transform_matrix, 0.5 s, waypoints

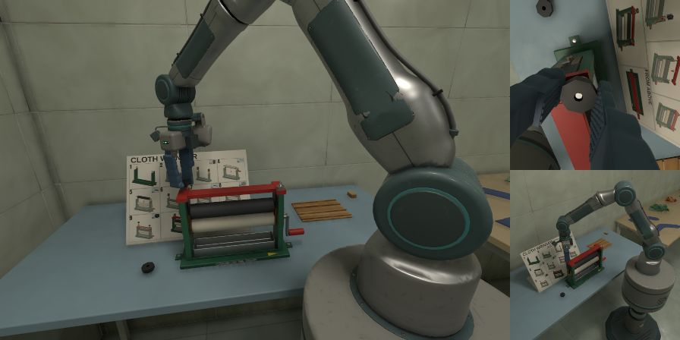R 324 474 233, 0 0 -100, 95 -30 0, 30. Base. Camera -294 220 481, 94 8 -33, 8 -100 -2
matrix: 0.301 0.954 -0.001 0.324 0.954 -0.301 0.002 0.474 0.002 -0.001 -1.000 0.233; gripper: 0.030
base: 0.000 0.000 0.000

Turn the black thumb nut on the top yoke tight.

matrix: 0.320 0.947 0.007 0.324 0.947 -0.320 -0.004 0.476 -0.001 0.007 -1.000 0.233; gripper: 0.041
